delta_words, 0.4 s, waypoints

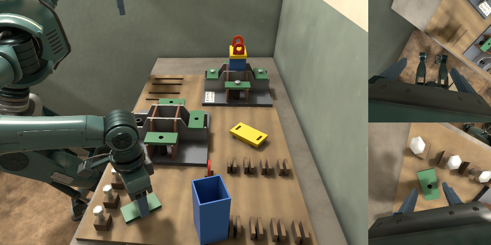R -133 501 373, 0 100 -1, -48 1 87, 62. L -248 222 1025, 0 100 0, 27 0 -96, 110. Base. Camera 549, -3 60 80, 100 5 0

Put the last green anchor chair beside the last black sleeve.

R down 19 away 1 L right 0 B500500500
